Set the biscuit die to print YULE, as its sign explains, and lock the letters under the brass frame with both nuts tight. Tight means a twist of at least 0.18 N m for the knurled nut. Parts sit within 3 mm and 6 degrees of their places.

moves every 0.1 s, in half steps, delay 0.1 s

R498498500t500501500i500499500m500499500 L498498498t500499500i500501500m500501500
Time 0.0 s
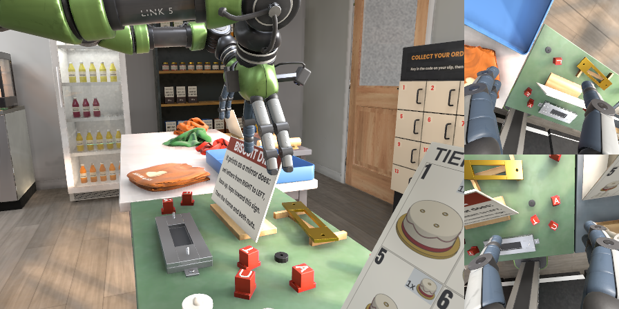C512 R514529382509600502525500403126t500425646i512574647m488574647e427471353 L509524490508600500566494425126t500575645i512426647m488426647e410464475

R496498500t500509500i500491500m500491500 L496498498t500491500i500509500m500509500
R494498503500498498500t500512500i500488500m500488500 L494496497500502500500t500488500i500512500m500512500
R479496512501494494500t500511500i500489500m500489500 L479496488502508498500t500489500i500511500m500511500
R459494527503490488500t500510499i500490499m500490499 L457494476506516495500t500489500i500511500m500511500
R431492546506482479500t500506500i500499500m500499500 L429492461509526491500t500494500i500502500m500502500
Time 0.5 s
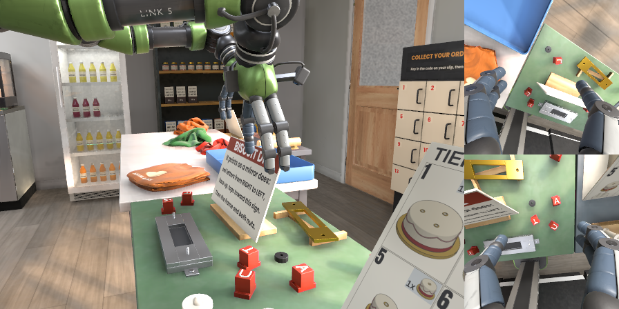C512 R513529383509600502526500403109t500436646i512562647m488562647e426472353 L508523490508600500565494424110t500564646i512437647m488437647e410465475

R406490562511474473500t500510501i500493501m500493501 L404488446511536489500t500490501i500508501m500508501
R387488575514468466500t500503500i500497500m500497500 L384486436513542487500t500498500i500503500m500503500
R378488582516466464500t500503500 L374486429513546487500t500497500
R374488586518466464500i500498499m500498499 L371486427510548485500t500499499i500503499m500503499
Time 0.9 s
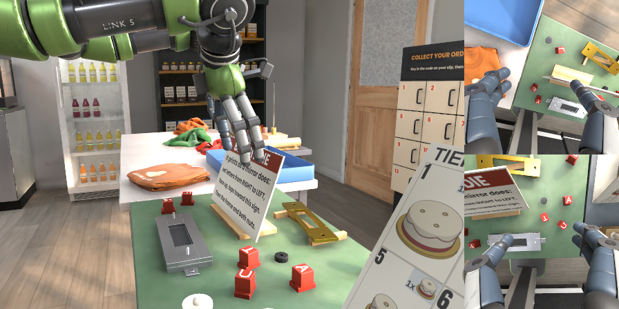C512 R502528391521597508537500407093t500445646i512556647m488556647e411479354 L496522483514599503552496415094t500555646i512444647m488444647e396474469

R376488586518466466500t500509500i500494500m500494500 L369488428510550485500t500490500i500507500m500507500
R380488583521466468500t500523499i500484501m500484501 L371488427508550483500t500476499i500518500m500518500
R386488579521466470500t500505500i500495500m500495500 L371488427508550483500t500494500i500505500m500505500
R404490565520472476500t500493499i500503499m500503499 L374486429506548483500t500508500i500496500m500496500
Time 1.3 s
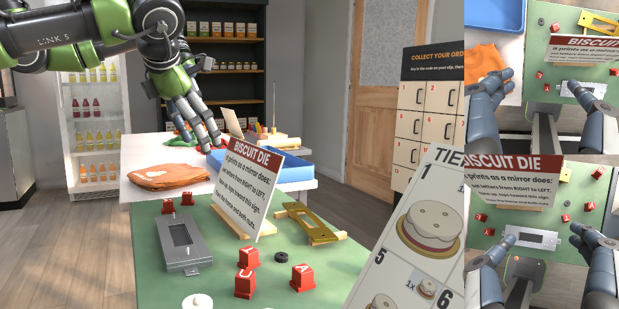C512 R484526405536590522553500415079t500453646i512550647m488550647e390484351 L477520472524597505528498404078t500547646i512451647m488451647e377482462

R427492548514480482500i500508499m500508499 L380488432506544483500t500515500
R455496529511488489500 L399490444502538486500
L427492460501528490500
R491500507 L455494475501518494500
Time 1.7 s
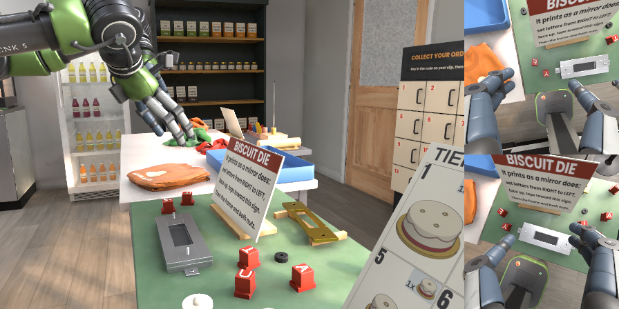C512 R471525414543584534563500422087t500447645i512552647m488552647e379485348 L458518462533594501504500400088t500553646i512448647m488448647e358485456

R496500502
hold
hold
hold
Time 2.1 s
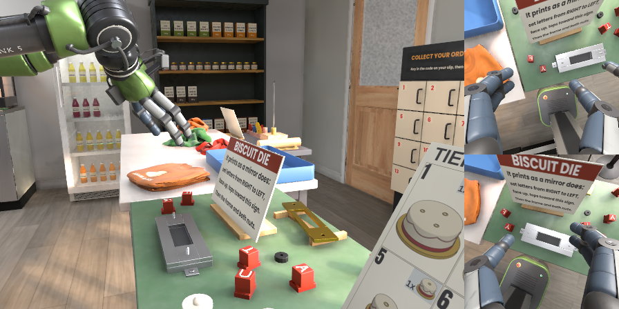C512 R470525415543583536564500423089t500446645i512552647m488552647e378485347 L453518459536593499496500400089t500554646i512448647m488448647e352485455

hold
hold
hold
L498500500
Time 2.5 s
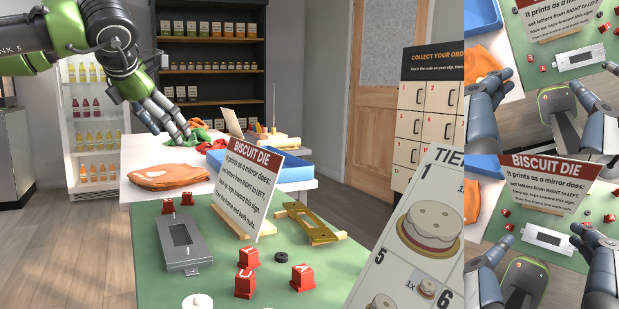C512 R470525415543583536564500423089t500446645i512552647m488552647e378485347 L453518458536593499496500400089t500554646i512448647m488448647e352485455

hold
hold
L496498498
R496498498
L496498498
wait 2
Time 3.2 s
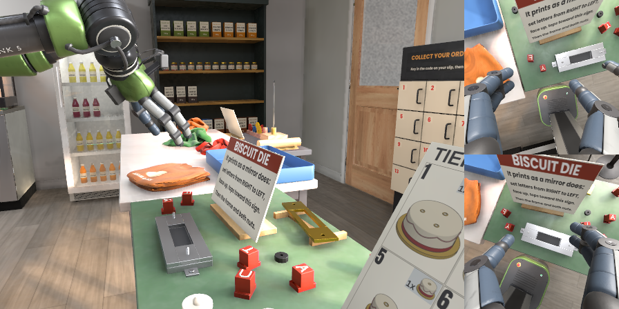C512 R470525415543583536564500423089t500446645i512552647m488552647e378485347 L453518458536593499496500400089t500554646i512448647m488448647e352485455

hold
B503499499
B512495497
B525489493
B537484490
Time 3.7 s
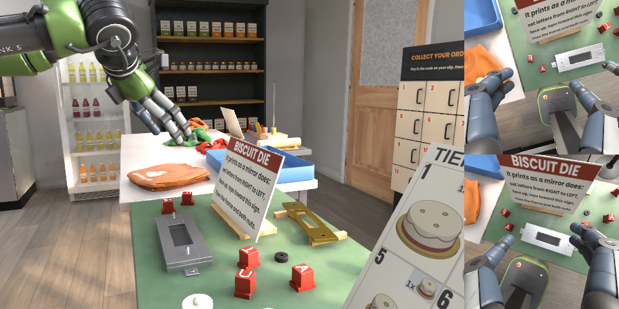C512 R471524414544582536564500423089t500446645i512552647m488552647e379485347 L454518458536593499496500400089t500554646i512448647m488448647e354485454

B546480488
B552478487
B554477486
B552477486
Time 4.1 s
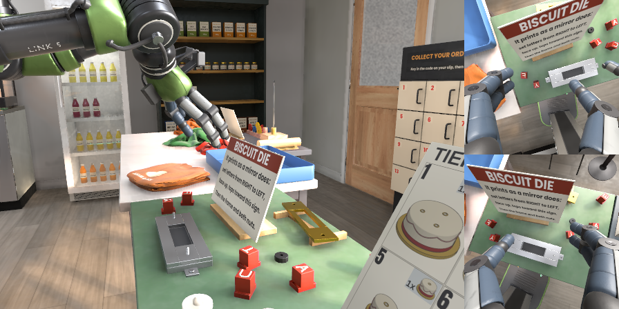C512 R491525406545582535561500421089t500446645i512552647m488552647e397485342 L476518450536593498492500400089t500554646i512448647m488448647e375485450

B547479487
B539483489
B529488492
B518493495
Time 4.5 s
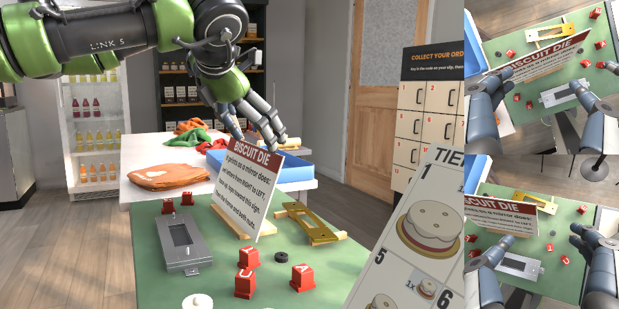C512 R514525396546583533558501419089t500446645i512552647m488552647e416485336 L500518441535593496489501401089t500554646i512448647m488448647e398485445

B508497498
R494496505 B508500497
B513501495
B515501495
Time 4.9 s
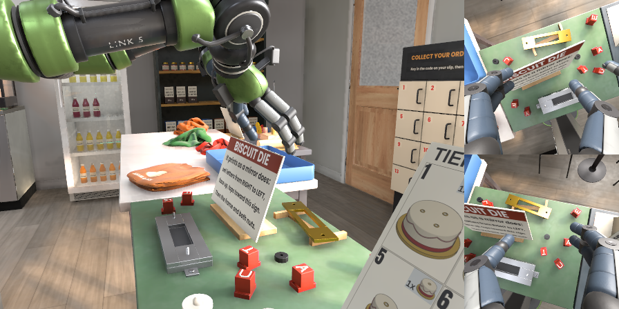C512 R518524394546582533557500418089t500446645i512552647m488552647e421485334 L505518439536593496487501401089t500554646i512448647m488448647e404485443

hold
hold
hold
hold
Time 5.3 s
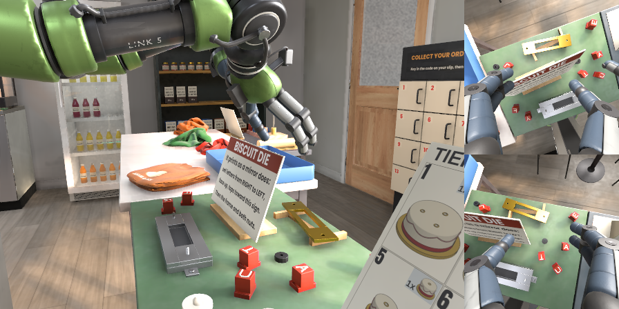C512 R524525394546583532556501417089t500446645i512552647m488552647e425485335 L511519439535594495487500401089t500554646i512448647m488448647e409485444

hold
hold
hold
hold
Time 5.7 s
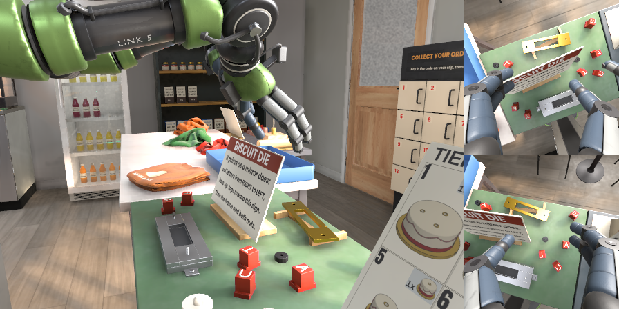C512 R522524393547582532557500418089t500446645i512552647m488552647e424485335 L509517438536593496487500401089t500554646i512448647m488448647e409485444

hold
hold
hold
hold
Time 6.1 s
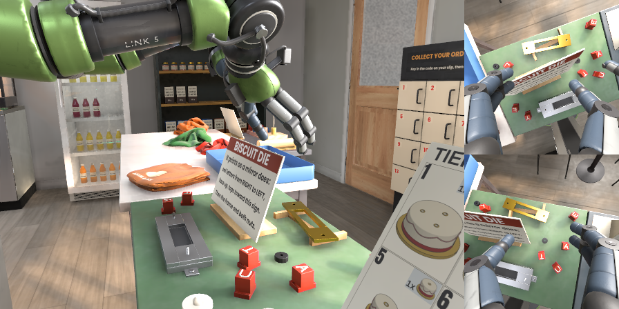C512 R523525394546583532556500417089t500446645i512552647m488552647e425485335 L510518439535593496487500401089t500554646i512448647m488448647e409485444

hold
hold
R498500502t500508500i500493500m500493500 L500496500
R492502505500496500500t500513500i500488500m500488500 L500490502500502498500t500497500i500503500m500503500
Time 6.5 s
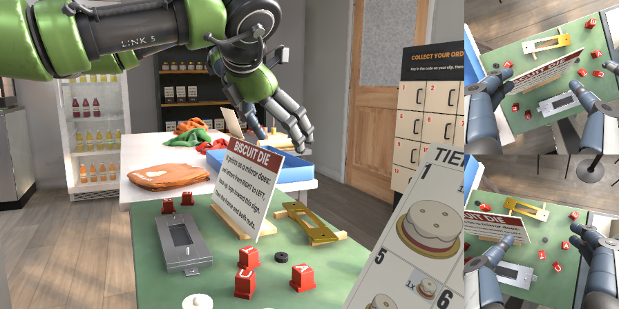C512 R523524394547583532557500417089t500446645i512552647m488552647e425485335 L509518439536593496487500401089t500554646i512448647m488448647e409485444

R476512519498490500500t500513500i500488500m500488500 L504468504499506490500t500489500i500511500m500511500
R459522535496480502500t500513500i500488500m500488500 L511444509496510484500
R438536557492468505500t500512500i500488500m500488500 L518412514495514474500t500489500i500511500m500511500
R423546573490460505500t500507500i500493500m500493500 L524394518495518470500t500489500i500511500m500511500
